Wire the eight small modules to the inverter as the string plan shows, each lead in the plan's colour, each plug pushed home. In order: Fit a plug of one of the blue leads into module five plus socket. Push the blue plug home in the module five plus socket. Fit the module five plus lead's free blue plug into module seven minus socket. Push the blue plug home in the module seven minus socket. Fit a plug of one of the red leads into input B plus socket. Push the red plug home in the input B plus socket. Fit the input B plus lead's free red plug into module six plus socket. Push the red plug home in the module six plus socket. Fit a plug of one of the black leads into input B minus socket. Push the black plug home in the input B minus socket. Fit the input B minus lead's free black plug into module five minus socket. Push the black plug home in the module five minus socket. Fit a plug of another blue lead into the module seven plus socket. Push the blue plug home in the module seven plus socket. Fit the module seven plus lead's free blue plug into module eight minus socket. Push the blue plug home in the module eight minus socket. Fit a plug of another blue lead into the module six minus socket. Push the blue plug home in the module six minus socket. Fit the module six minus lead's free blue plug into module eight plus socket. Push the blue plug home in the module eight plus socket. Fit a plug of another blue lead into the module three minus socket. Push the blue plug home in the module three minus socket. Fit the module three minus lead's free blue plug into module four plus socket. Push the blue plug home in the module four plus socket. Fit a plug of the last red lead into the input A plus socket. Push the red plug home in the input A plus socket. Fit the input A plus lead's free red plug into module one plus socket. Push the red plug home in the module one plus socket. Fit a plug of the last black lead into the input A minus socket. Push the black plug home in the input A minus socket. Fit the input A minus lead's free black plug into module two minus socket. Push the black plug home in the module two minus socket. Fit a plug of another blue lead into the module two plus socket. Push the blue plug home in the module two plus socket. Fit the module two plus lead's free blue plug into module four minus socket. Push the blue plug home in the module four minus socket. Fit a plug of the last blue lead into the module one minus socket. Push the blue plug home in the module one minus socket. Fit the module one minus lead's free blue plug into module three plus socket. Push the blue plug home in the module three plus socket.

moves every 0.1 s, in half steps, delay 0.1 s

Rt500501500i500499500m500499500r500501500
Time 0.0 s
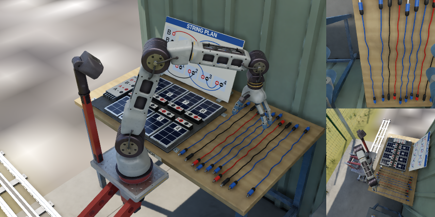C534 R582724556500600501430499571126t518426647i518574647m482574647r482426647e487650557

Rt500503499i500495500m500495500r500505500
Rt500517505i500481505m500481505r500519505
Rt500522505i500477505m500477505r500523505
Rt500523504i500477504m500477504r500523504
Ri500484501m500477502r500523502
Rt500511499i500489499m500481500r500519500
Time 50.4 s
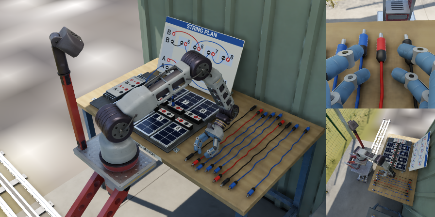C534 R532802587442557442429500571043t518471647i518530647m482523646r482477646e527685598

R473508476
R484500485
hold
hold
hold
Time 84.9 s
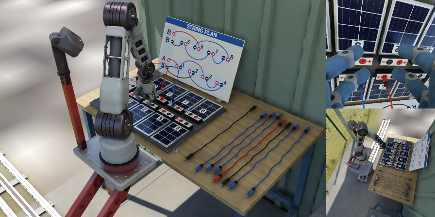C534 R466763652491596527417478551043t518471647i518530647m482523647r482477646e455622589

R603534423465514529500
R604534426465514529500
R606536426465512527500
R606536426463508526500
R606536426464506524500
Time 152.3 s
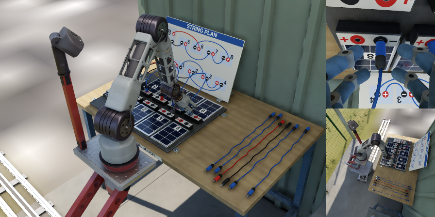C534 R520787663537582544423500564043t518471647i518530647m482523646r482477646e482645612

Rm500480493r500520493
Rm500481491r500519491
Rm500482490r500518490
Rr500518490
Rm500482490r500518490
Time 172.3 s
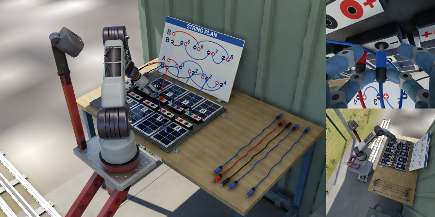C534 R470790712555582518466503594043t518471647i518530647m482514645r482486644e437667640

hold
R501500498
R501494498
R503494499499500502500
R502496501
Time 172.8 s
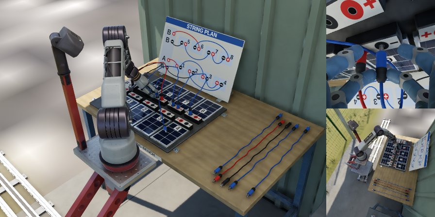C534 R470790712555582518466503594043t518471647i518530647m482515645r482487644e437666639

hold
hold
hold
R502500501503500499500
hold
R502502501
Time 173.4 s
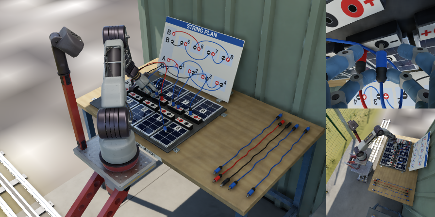C534 R470789712555582518466502594043t518471647i518530647m482515645r482487644e438666639

R500504500
R500508500
R500508500
R500506500
R500504500
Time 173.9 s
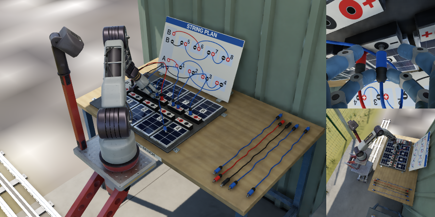C534 R470791712555582518466502594043t518471647i518530647m482515645r482487644e438667640

hold
hold
hold
R500506500
R500512500
R502516501
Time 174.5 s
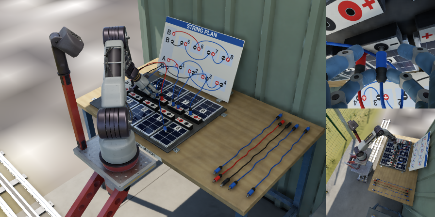C534 R470791712555581518466502594043t518471647i518530647m482515645r482487644e438667640

R502518501
hold
hold
R501508498
hold
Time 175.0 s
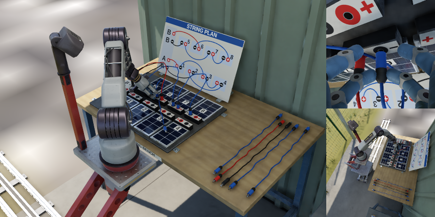C534 R470793712555581519466502594043t518471647i518530647m482515645r482487644e438668641

Rm500502499r500498499
Rm500511499r500491498
hold
Rm500511499r500491498
Rm500505501r500493502
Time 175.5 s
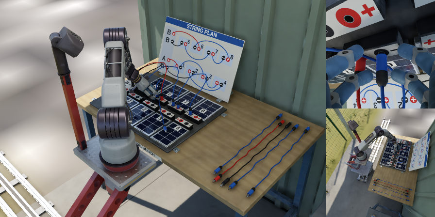C534 R470794712555582518466502594043t518471647i518530647m482523644r482480642e438669641

Rm500500502r500497504
Rm500497503r500501504
Rr500502503
Rm500497501
hold
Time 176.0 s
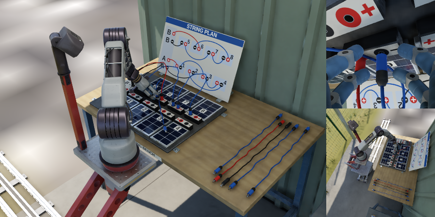C534 R470794712555582518466502594043t518471647i518530647m482524646r482477646e438669641

hold
R501478503502500501500
R500458504504500502500
R501464503
hold
hold
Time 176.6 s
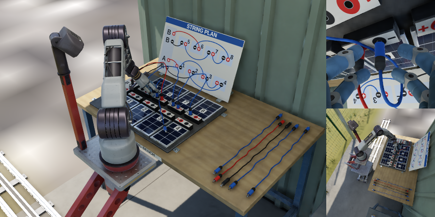C534 R470788713554582520465500594043t518471647i518530647m482523646r482477646e438665639

R500500500
Rm500490500r500508500
Rm500480493r500520493
Rm500480493r500520493
Rm500481491r500519491
Rm500482490r500518490
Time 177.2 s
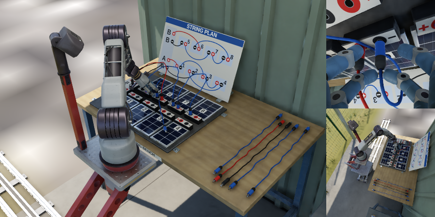C534 R471788713554582520466500594043t518471647i518530647m482509643r482490643e438665639

hold
Rm500482490r500518490
Rr500518490
Rm500482490
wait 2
R500508500
R503516499
R503522499m500482490r500518490
R503530497499500502500m500482490
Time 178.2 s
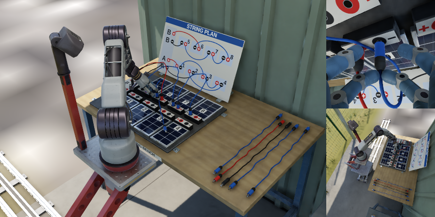C534 R471789713555581520465500594043t518471647i518530647m482508642r482491642e438665639

R503536497
R503536497
R502532496
R502528496
R500514496
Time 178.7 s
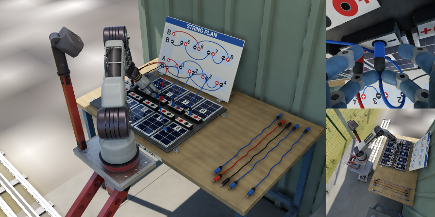C534 R471791713555581521466500594043t518471647i518530647m482508641r482489641e438667640

R498498495
R497496497
R499498497
hold
Rm500482490
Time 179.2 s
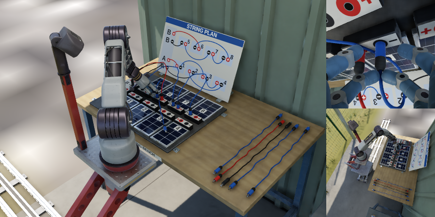C534 R471790713554582520465500594043t518471647i518530647m482508641r482491641e438666639

hold
Rm500502500r500494505
Rm500510499r500486505
Rm500509498
Rm500515503
Rm500510505
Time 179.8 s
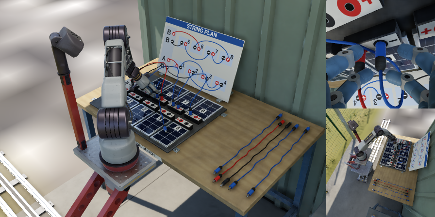C534 R471790713554582520465500594043t518471647i518530647m482516640r482480646e439666639

Rm500505504
Rm500501503
hold
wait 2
R485482494
R469464485498498499500
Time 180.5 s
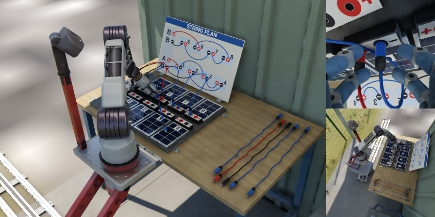C534 R471790712554582520466500594043t518471647i518530647m482523646r482477646e439666639

R457452472491490496500
R461454458479482494500
R465456447468472493500
R473460439458466492500
R478464437453462494500
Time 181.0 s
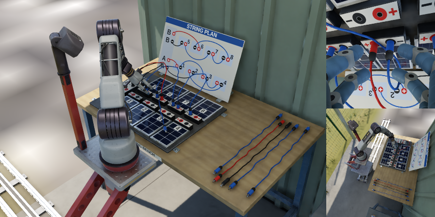C534 R461778703554583515452517586043t518471647i518530647m482523646r482477646e433656632

R478466437452460496500
R482466439451460497500
R482466439451460497500
R482464439452460502500
R484462439453460505500
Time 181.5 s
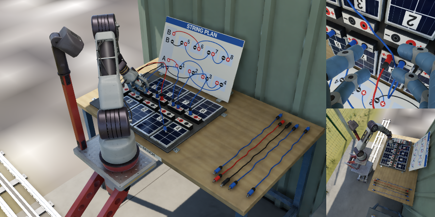C534 R456769686555584500427548550043t518471647i518530647m482523646r482477646e430646625

R491460438451460508500
R498460436452462511500
R509458435451464515500
R519458437452466517500
R536458439452468523500
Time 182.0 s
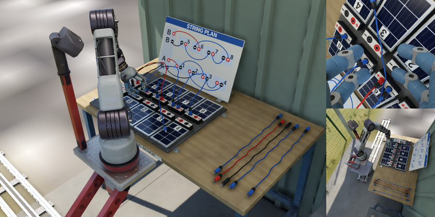C534 R455759669550585483414550500043t518471647i518530647m482523646r482477646e432638616

R548460442454470529500
R562464450458474535500
R565468457462478536500
R564476466469482535500
R554482474477484530500
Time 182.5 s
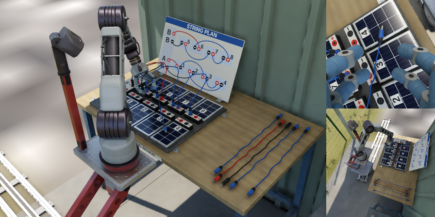C534 R469750656532586461408518465043t518471647i518530647m482523646r482477646e443632609

R540488482486488524500
R529492488491492518500
hold
R505498498
hold
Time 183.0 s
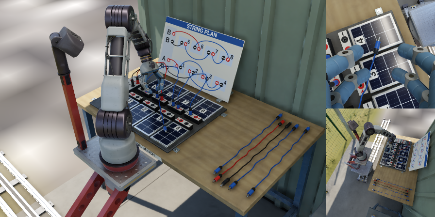C534 R476747652521587455410500457043t518471647i518530647m482523646r482477646e451632608

hold
R506524507492506499500
R513552512484510498500
R521586522474516494500
R524600521471520491500
R526618521468522489500
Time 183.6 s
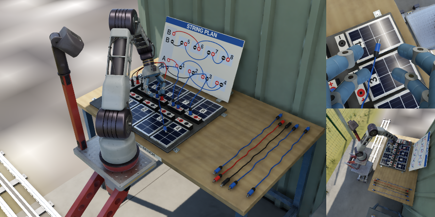C534 R478756654520581445407498463043t518471647i518530647m482523646r482477646e454641619

R524618514470520490500
R519610508471518491500
R512592498476514490500
R505568493481510492500
R503546493489506495500
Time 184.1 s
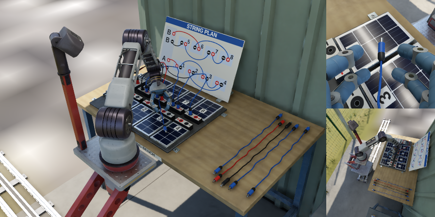C534 R484783656515562423402499480043t518471647i518530647m482523646r482477646e461675641

R502522494
R501508498498500499500
hold
hold
R502516486
